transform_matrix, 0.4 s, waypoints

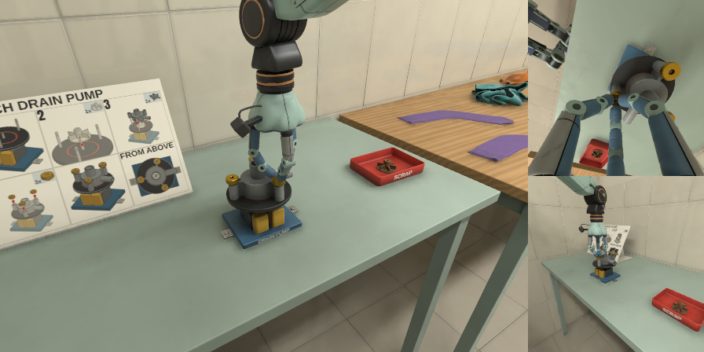R 423 250 150, 0 -1 -100, 96 28 -1, 9, tips 0 -13 147, 11 6 147, -11 6 147. Camera -51 311 422, 86 -6 -51, -10 -99 -5
matrix: -0.276 0.961 -0.003 0.423 0.961 0.276 -0.007 0.250 -0.006 -0.005 -1.000 0.150; gripper: 0.009; thumb: 0.000 -0.013 0.147; index: 0.011 0.006 0.147; middle: -0.011 0.006 0.147

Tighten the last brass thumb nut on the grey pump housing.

matrix: 0.044 0.999 0.001 0.424 0.999 -0.044 -0.006 0.250 -0.006 0.002 -1.000 0.139; gripper: 0.008; thumb: 0.000 -0.012 0.147; index: 0.010 0.007 0.146; middle: -0.011 0.006 0.146
